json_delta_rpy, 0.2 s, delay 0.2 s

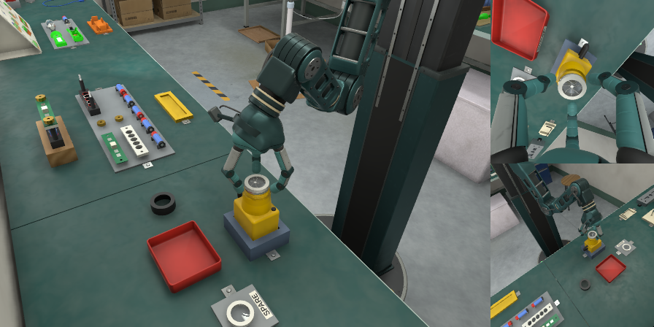R 450 137 159, 0 0 -100, -100 -2 0, 59, tips 0 -38 153, 33 19 153, -33 19 153. Base. Camera 745 609 636, -39 -68 -62, -87 49 1

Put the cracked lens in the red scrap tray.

{}
